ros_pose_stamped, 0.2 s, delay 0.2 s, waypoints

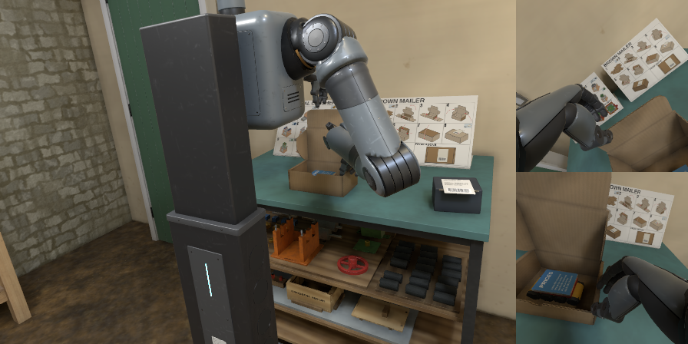R 446 -126 94, 7 44 -90, 97 -26 -5, 27, tips 17 24 124, 25 66 124, 6 68 125, -14 68 121. L 569 14 315, 16 0 -99, -99 4 -16, 26, tips 17 -25 123, 25 -68 125, 6 -68 125, -15 -69 121. Base. Camera -665 -506 482, 79 53 -30, 53 -84 -10
right_pose: {position: {x: 0.4461, y: -0.1258, z: 0.0936}, orientation: {x: -0.775, y: -0.589, z: -0.167, w: 0.157}}
right_gripper: {position: 0.0267}
right_thumb: {thumb_x: 0.0167, thumb_y: 0.0241, thumb_z: 0.1238}
right_index: {index_x: 0.0253, index_y: 0.0663, index_z: 0.1238}
right_middle: {middle_x: 0.0056, middle_y: 0.0683, middle_z: 0.1246}
right_ring: {ring_x: -0.0145, ring_y: 0.0682, ring_z: 0.1206}
left_pose: {position: {x: 0.5687, y: 0.0141, z: 0.3153}, orientation: {x: -0.690, y: 0.719, z: -0.054, w: 0.060}}
left_gripper: {position: 0.0263}
left_thumb: {thumb_x: 0.0168, thumb_y: -0.0254, thumb_z: 0.1234}
left_index: {index_x: 0.0254, index_y: -0.0678, index_z: 0.1249}
left_middle: {middle_x: 0.0056, middle_y: -0.0685, middle_z: 0.1245}
left_ring: {ring_x: -0.0145, ring_y: -0.0686, ring_z: 0.1213}
base: {forward: 0.0000, left: 0.0000, turn_left: 0.000}

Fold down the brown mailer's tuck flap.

right_pose: {position: {x: 0.4444, y: -0.1268, z: 0.0816}, orientation: {x: -0.778, y: -0.587, z: -0.157, w: 0.160}}
right_gripper: {position: 0.0262}
right_thumb: {thumb_x: 0.0167, thumb_y: 0.0270, thumb_z: 0.1229}
right_index: {index_x: 0.0253, index_y: 0.0702, index_z: 0.1259}
right_middle: {middle_x: 0.0056, middle_y: 0.0674, middle_z: 0.1246}
right_ring: {ring_x: -0.0149, ring_y: 0.0690, ring_z: 0.1206}
left_pose: {position: {x: 0.5687, y: 0.0141, z: 0.3053}, orientation: {x: -0.690, y: 0.719, z: -0.054, w: 0.059}}
left_gripper: {position: 0.0160}
left_thumb: {thumb_x: 0.0169, thumb_y: -0.0304, thumb_z: 0.1234}
left_index: {index_x: 0.0244, index_y: -0.0618, index_z: 0.1249}
left_middle: {middle_x: 0.0056, middle_y: -0.0635, middle_z: 0.1245}
left_ring: {ring_x: -0.0135, ring_y: -0.0626, ring_z: 0.1213}
